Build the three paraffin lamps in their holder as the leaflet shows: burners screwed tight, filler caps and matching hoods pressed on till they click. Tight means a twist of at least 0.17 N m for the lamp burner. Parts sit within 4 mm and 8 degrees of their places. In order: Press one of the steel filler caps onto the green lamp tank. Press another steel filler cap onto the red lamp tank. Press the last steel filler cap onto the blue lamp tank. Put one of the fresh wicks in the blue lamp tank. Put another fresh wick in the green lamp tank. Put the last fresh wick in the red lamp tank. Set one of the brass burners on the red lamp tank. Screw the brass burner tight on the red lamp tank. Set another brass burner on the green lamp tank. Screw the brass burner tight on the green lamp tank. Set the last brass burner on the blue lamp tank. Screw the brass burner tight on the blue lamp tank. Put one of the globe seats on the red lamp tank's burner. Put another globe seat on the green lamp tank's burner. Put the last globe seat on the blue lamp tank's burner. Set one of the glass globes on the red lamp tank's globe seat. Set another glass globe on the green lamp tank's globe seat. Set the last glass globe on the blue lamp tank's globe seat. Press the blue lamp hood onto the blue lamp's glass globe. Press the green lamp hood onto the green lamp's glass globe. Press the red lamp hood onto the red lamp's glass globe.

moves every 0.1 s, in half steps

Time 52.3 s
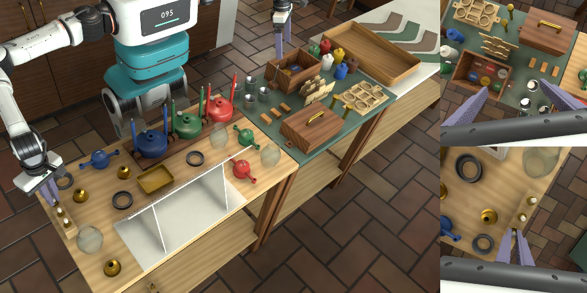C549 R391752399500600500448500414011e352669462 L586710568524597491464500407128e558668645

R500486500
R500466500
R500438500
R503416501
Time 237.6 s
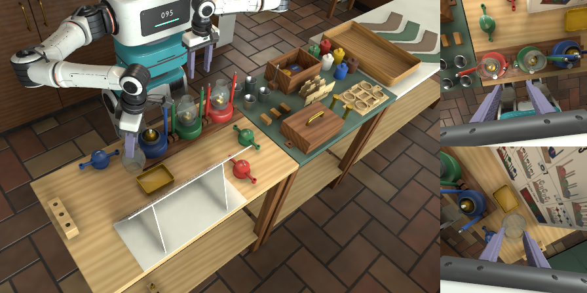C549 R452709425488599501488499401046e388657443 L499711519500600500422500437062e564649555

R550480595502564499500e529468499
R550480595502562499500e527470500
R548480596502560499500e529478499
R542482598502556499500e527480500
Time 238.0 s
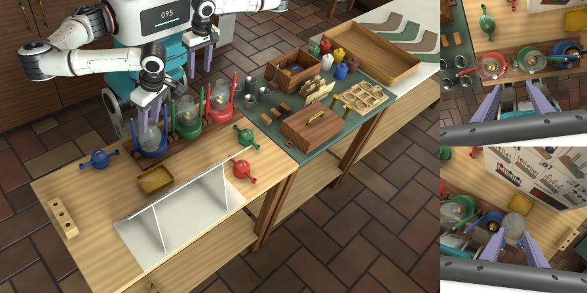C549 R463705446490599506444499417046e395651443 L499711519500600500422500437062e564649555

R522480600502550499500e514476504
R501482601502542499500
R482492586502530499500
R470506569502520499500
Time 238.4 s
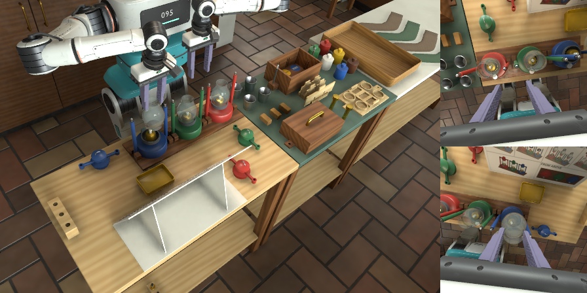C549 R461703466492599508423499436046e395647444 L499711519500600500422500437062e564649555

R471530547502510499500
R480546530
R490546514
R497536505
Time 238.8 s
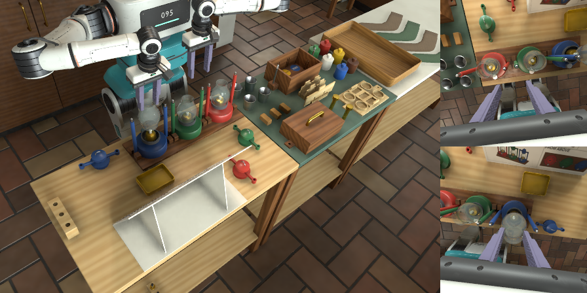C549 R457712472492599509422500438046e391650444 L499711519500600500422500437062e564649555

R499520503
hold
hold
hold
R501508497
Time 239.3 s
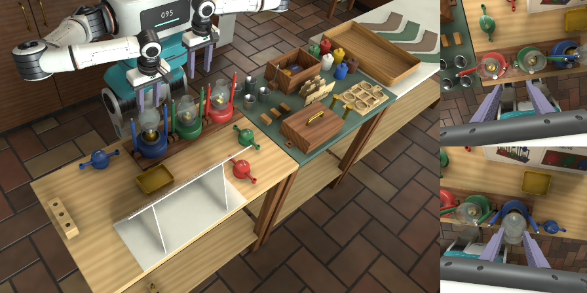C549 R457713472492599509422500438046e391651443 L499711519500600500422500437062e564649555

R501518497
R500532500
R500542500
R500540500
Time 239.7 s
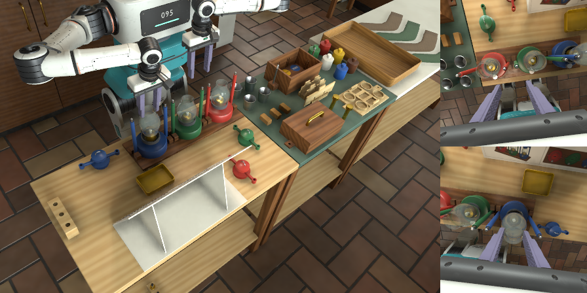C549 R457720472492599509422500438046e391654443 L499711519500600500422500437062e564649555

R500532500
R500524500
R500518500
R500510500
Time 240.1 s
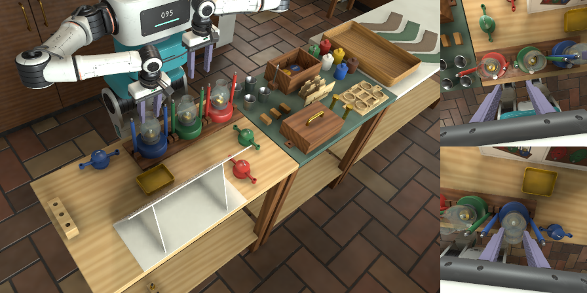C549 R458726471492599509422500438046e391657442 L499711519500600500422500437062e564649555

hold
R500500500
hold
R500500500500500500516
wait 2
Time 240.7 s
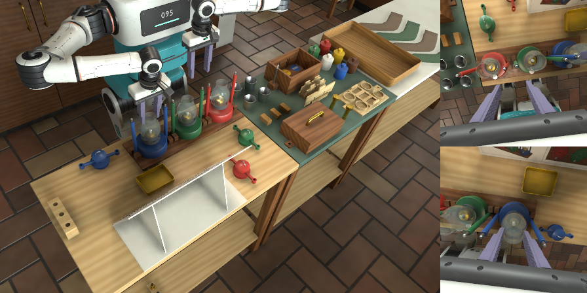C549 R457727471493599509422500438057e391657442 L499711519500600500422500437062e564649555

hold
hold
hold
R500486500
R497468499e495480504
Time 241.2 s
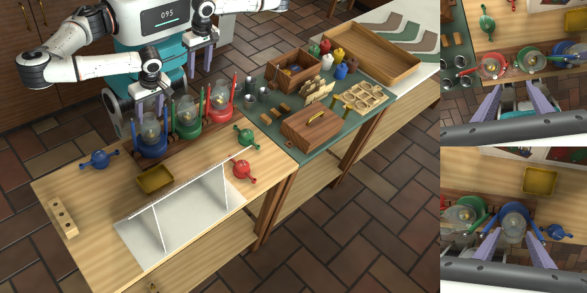C549 R457726472492599509422500438062e391657442 L499711519500600500422500437062e564649555

R488444495500502500500
R478430490500502500503
R458440482499502498500
R441458473497502497508
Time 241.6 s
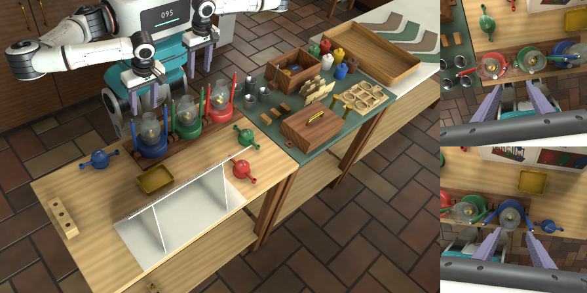C549 R452712469494599509421500439062e384652445 L499711519500600500422500437062e564649555

R423484464495504497500
R413506459493506498500
R409520458492508496500
R410528458492506496500
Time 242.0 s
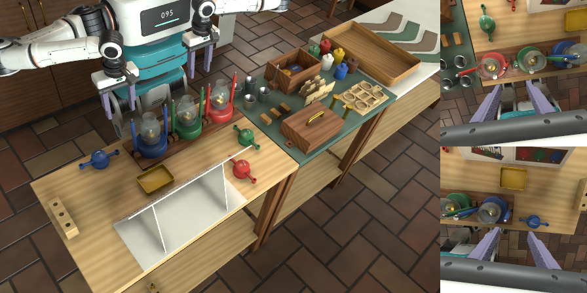C549 R434712460498600504418501443070e362659455 L499711519500600500422500437062e564649555

R415542460493506498500
R423558464493504498500
R441574473496502499500
R458588480
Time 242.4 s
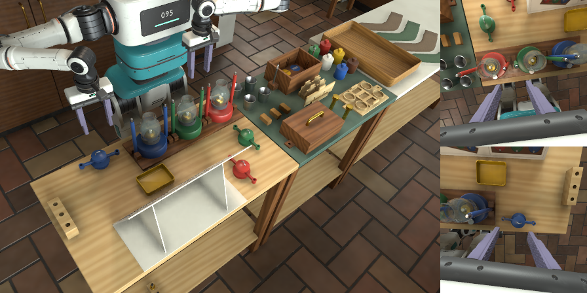C549 R417725453500600501416501445070e345668470 L499711519500600500422500437062e564649555

R477594488
R491588497
R498566501
R502540499
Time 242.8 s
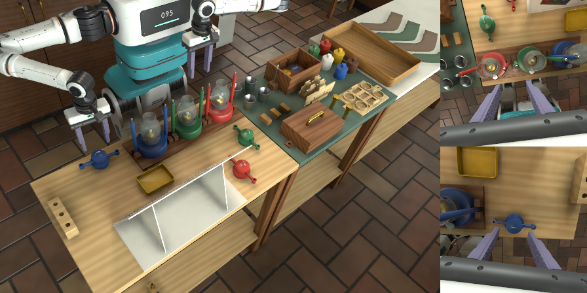C549 R414743451499600501416500445070e343668473 L499711519500600500422500437062e564649555

R502518499
R500506500
hold
hold
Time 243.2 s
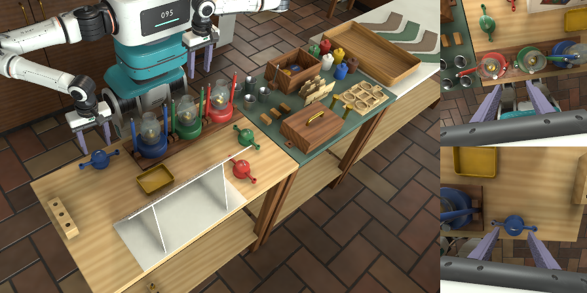C549 R414746451500600500416500445070e343668472 L499711519500600500422500437062e564649555

R501510497
R501524496
R499542496
R499554498
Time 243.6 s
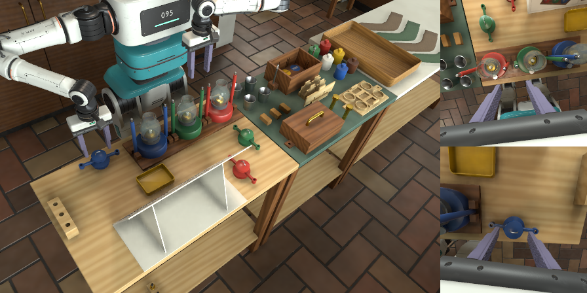C549 R414751450500600500416500445070e344668471 L499711519500600500422500437062e564649555

R500548500
R500530500
R500514500
hold
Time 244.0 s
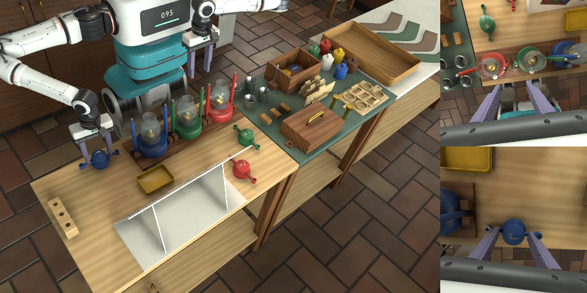C549 R414759450500600500416500445070e345669469 L499711519500600500422500437062e564649555

hold
R500500500500500500475
hold
hold
hold
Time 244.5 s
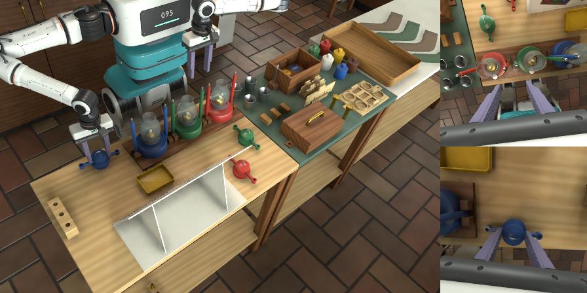C549 R414759450500600500416500445052e345669469 L499711519500600500422500437062e564649555

hold
hold
R500498500500500500493
hold
hold
R500500500500500500504
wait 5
R500484500
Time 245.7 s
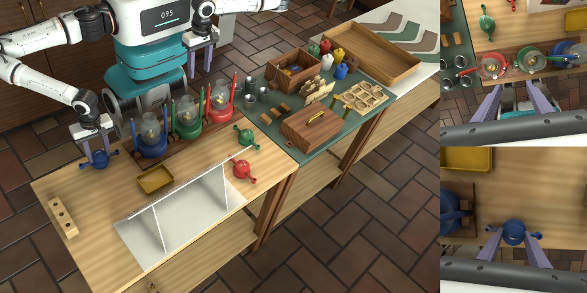C549 R414758450500600500416500445051e345669469 L499711519500600500422500437062e564649555

R500462500
R502434499
R500410500
R500396500
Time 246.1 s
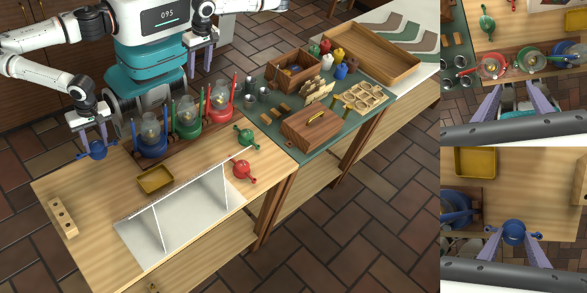C549 R414742450500600500416500445051e343668472 L499711519500600500422500437062e564649555

R501390502
R509390503
R522394503
R544404505
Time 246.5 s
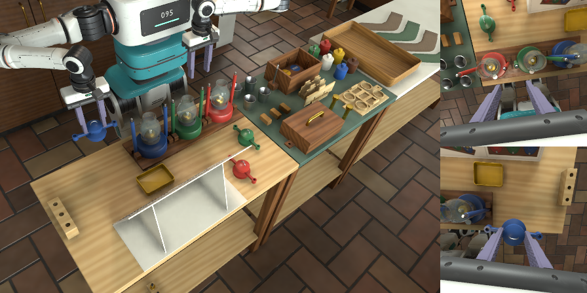C549 R418718451500600500416500445051e345667470 L499711519500600500422500437062e564649555

R564416511500496500500
R583434517500494500500e579464428
R595452526502494499500
R597462540502494499500
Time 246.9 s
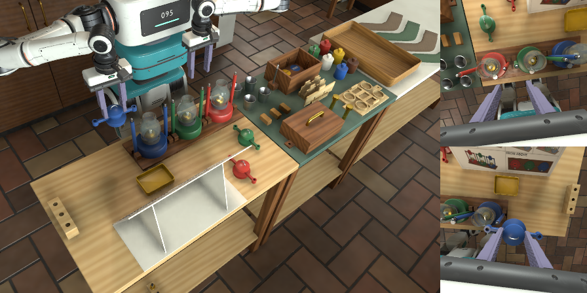C549 R436704456500600500419500442051e362659454 L499711519500600500422500437062e564649555

R593468552500494500500
R584472559499494498500
R576476559501494497500
R558492548e567472485
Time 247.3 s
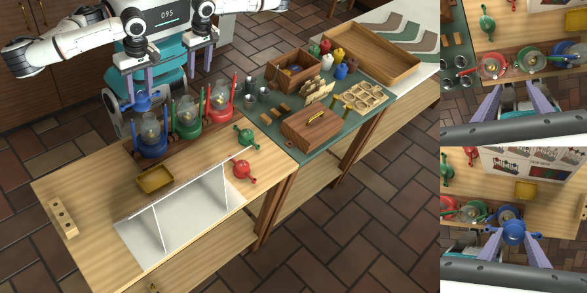C549 R454699469499600500421499438051e384651445 L499711519500600500422500437062e564649555

R538510532
R518524517
R506530506
R500520500
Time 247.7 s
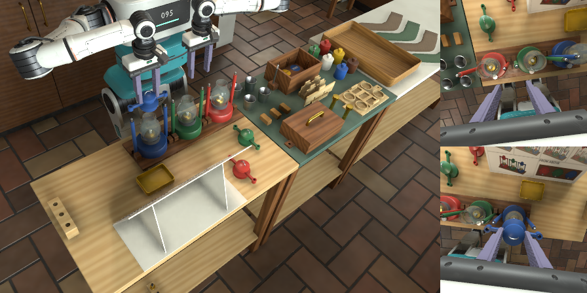C549 R458704472500600500421500438051e390650444 L499711519500600500422500437062e564649555

R499506498
hold
hold
R501516497500498500500
R501530497
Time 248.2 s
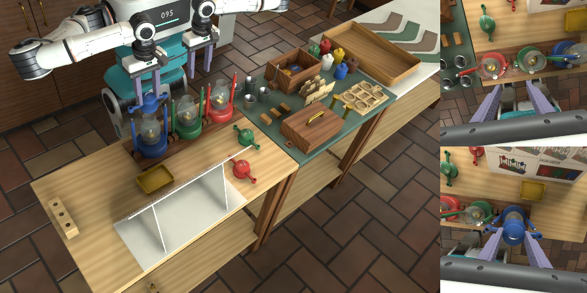C549 R458706472500600500422500438051e389652444 L499711519500600500422500437062e564649555

R499534498
R500532500
R500526500
R500518500
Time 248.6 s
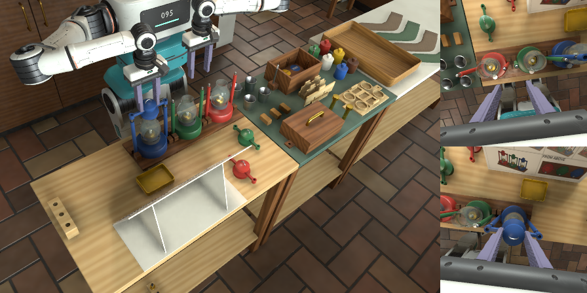C549 R458713471500600500422500438051e389655443 L499711519500600500422500437062e564649555

R500508500
hold
hold
R500510500
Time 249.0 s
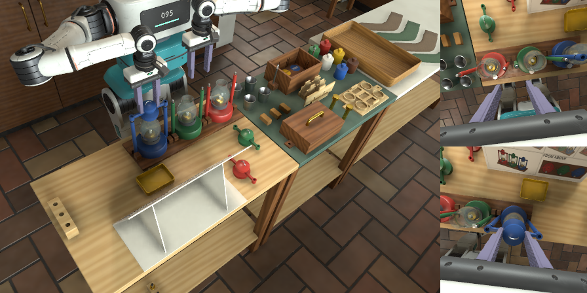C549 R458714471500600500422500438051e389655443 L499711519500600500422500437062e564649555

R500518500
R500516500
R500510500
hold
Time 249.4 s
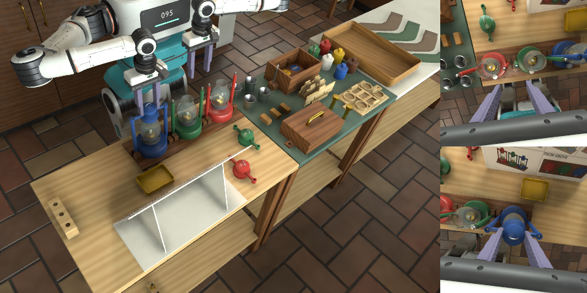C549 R458716471500600500422500438051e389657443 L499711519500600500422500437062e564649555

hold
R500504500
R500500500
R500494500
R500490500
hold
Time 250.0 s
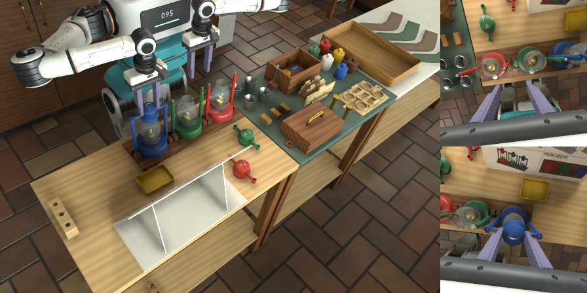C549 R458716471500600500422500438051e388656443 L499711519500600500422500437062e564649555

R501492502
hold
R500496500
R500498500
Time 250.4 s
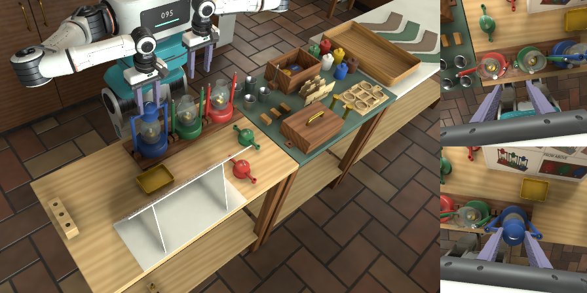C549 R458715471500600500422500438051e389656443 L499711519500600500422500437062e564649555

R500502500
R500506500500500500515
hold
hold
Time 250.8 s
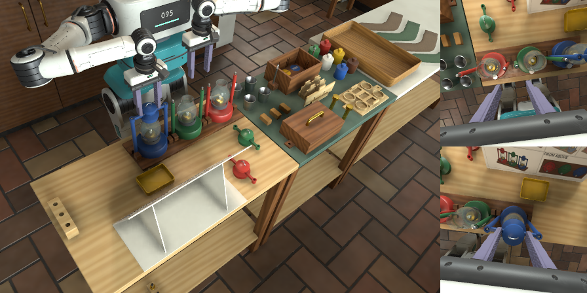C549 R458716471500600500422500438066e389657443 L499711519500600500422500437062e564649555

hold
hold
hold
R500486500 L513502494500492500506
R498470501500496500500 L527504485500484500508
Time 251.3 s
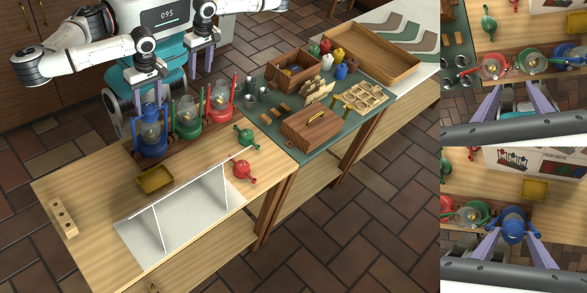C549 R458714471500600500422500437066e388656443 L500711518500600500425500434062e565649555

R492452496500480500500 L548508472500464500500
R484444490500460500500e484480507 L567514459500444500500
R477456487500436500500e478486509 L575516452500430500500
R475476487500418500500 L577514452500420500500
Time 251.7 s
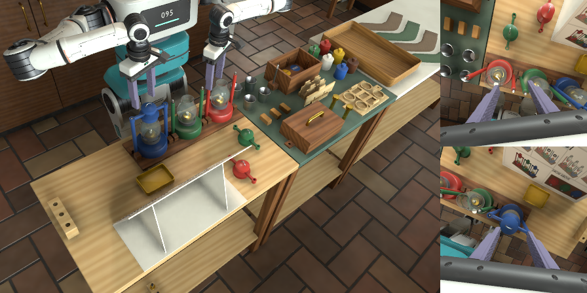C549 R454704469500600500451500413066e385653444 L515714509500600500461500408070e568652561

R475490487501414502500 L576512454500416500500
R477496488501412502500 L574514455499416498500
R479498488500412500500 L576514454499416498500
R479502488500412500500 L576516454497418499500e501500504
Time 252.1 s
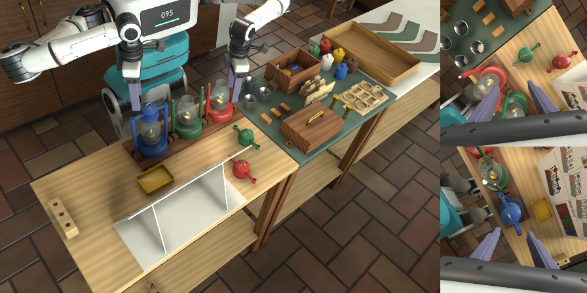C549 R449703466500600500516500401066e380656445 L532717499500600501526501403070e570653563

R479504488500412500500 L577528454497424499500
R480504490500412500500e475510508 L576542454499436498500
R479502488498412501500e478504509 L563562461499456498500
R477502487498412501500 L547578470497476499500
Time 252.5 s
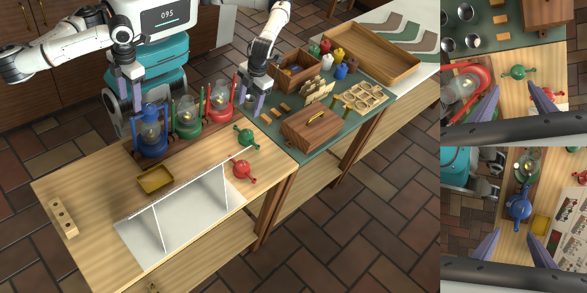C549 R444703464500600500575500434066e375659447 L547728490500600501564501423070e570657562

R475502487500412500500 L528588482
R474504485501416502500 L511586490
R474504485500434500500 L503564495
R475504487500456500500 L499538498
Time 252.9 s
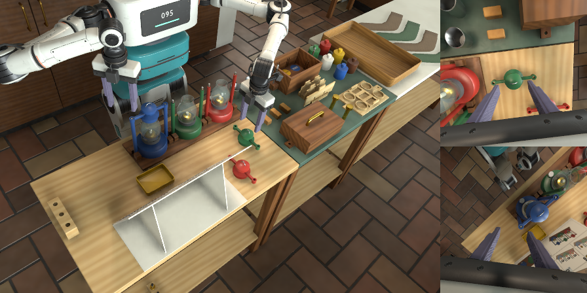C549 R438704461501600500599499483066e369662450 L550744488500600500565500424070e570666560

R483502493498478501500 L498518501500500500500
L498506501
R502500499501500502500
hold
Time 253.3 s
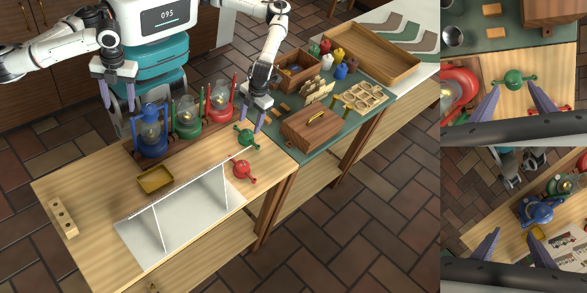C549 R437704460500600500599500489066e367662451 L550746488500600500565500424070e570667560

R500500500500500500500
hold
L500502500
L499512498
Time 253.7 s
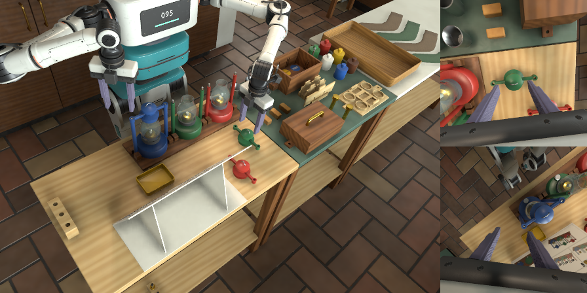C549 R437704460500600500599500489066e367662451 L550746488500600500565500424070e570667560

L499524498
L499542498
L500554500
L500546500
